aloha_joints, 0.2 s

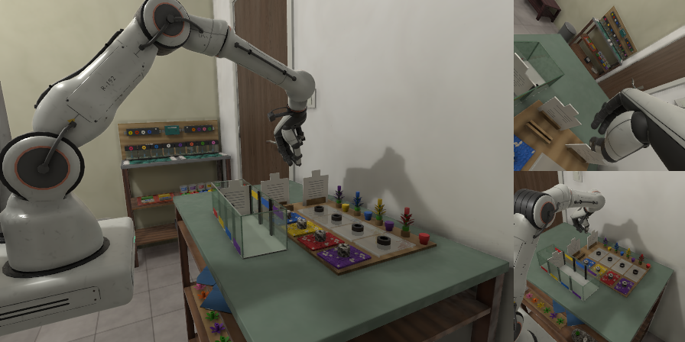R joints -13 36 75 27 61 -124, 741 280 189, 33 1 -94, -3 100 1, 15, tips 21 48 176, 34 84 178, 9 84 178, -14 57 94, -31 55 84. Torso joints 515. Base. Camera 229 -618 353, 37 91 -19, 92 -38 -4
[-0.226, 0.622, 1.308, 0.476, 1.061, -2.163, 0.11, 0.021, 0.048, 0.176, 0.034, 0.084, 0.178, 0.009, 0.084, 0.178, -0.014, 0.057, 0.094, -0.031, 0.055, 0.084, 0.515, 0.000, 0.000, 0.000]

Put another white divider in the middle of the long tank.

[-0.204, 0.767, 1.072, 0.413, 1.156, -2.151, 0.11, 0.021, 0.048, 0.176, 0.034, 0.084, 0.178, 0.009, 0.084, 0.178, -0.014, 0.057, 0.094, -0.030, 0.056, 0.084, 0.515, 0.000, 0.000, 0.000]
